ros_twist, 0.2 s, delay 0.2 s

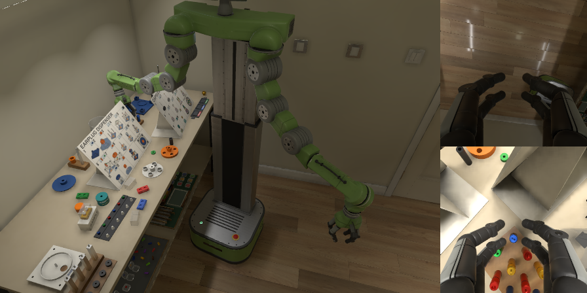R 75 -629 107, 21 38 -90, 87 -49 0, 28, tips 18 -22 147, 18 22 147, -18 21 147, -18 -22 147. L 347 663 98, 0 0 -100, 34 -94 0, 28, tips 18 22 147, 18 -22 146, -18 -22 146, -18 22 146. Base. Camera 1175 552 1150, -68 -35 -64, -45 89 -1

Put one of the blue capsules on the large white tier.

right_twist: {linear: {x: -0.002, y: 0.003, z: -0.027}, angular: {x: 0.00, y: 0.00, z: 0.00}}
right_gripper: {position: 0.028}
right_thumb: {thumb_x: 0.000, thumb_y: 0.000, thumb_z: 0.000}
right_index: {index_x: 0.000, index_y: 0.000, index_z: 0.000}
right_middle: {middle_x: 0.000, middle_y: 0.000, middle_z: 0.000}
right_ring: {ring_x: 0.000, ring_y: 0.000, ring_z: 0.000}
left_twist: {linear: {x: 0.000, y: 0.000, z: 0.000}, angular: {x: 0.00, y: 0.00, z: 0.00}}
left_gripper: {position: 0.028}
left_thumb: {thumb_x: 0.000, thumb_y: 0.000, thumb_z: 0.000}
left_index: {index_x: 0.000, index_y: 0.000, index_z: 0.000}
left_middle: {middle_x: 0.000, middle_y: 0.000, middle_z: 0.000}
left_ring: {ring_x: 0.000, ring_y: 0.000, ring_z: 0.000}
cmd_vel: {linear: {x: 0.000, y: 0.000}, angular: {z: 0.00}}
